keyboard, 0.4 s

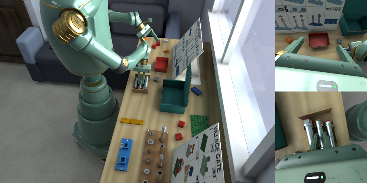R 23 955 1026, -8 89 -44, -99 0 16, 16. L 107 804 1248, 64 70 -33, -46 1 -89, 110. Base. Camera 980, 0 71 70, 100 0 0

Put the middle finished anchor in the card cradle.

R> z13
